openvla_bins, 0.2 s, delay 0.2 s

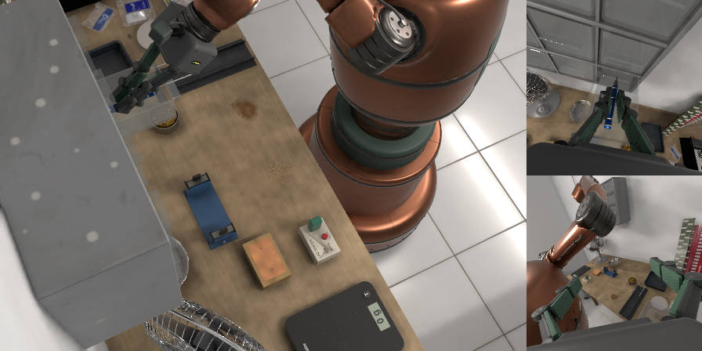R 6 -662 1439, -35 92 -19, -94 -35 7, 138. L -231 -128 1155, -70 56 45, -44 -83 35, 12. Camera 1514, 5 -41 -91

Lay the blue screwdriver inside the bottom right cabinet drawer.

128 128 128 128 128 128 255 127 128 128 129 127 128 0
